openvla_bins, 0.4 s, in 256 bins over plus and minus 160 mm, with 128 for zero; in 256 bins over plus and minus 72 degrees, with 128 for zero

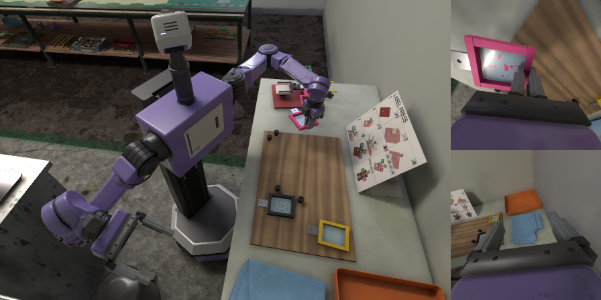R -146 225 544, 90 44 5, -33 72 -61, 94. L 386 -116 1172, 6 65 76, 33 70 -63, 12. Base. Camera 986, -5 -63 -77

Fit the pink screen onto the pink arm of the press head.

128 128 128 128 128 128 255 151 72 171 129 140 143 0 128 128 128
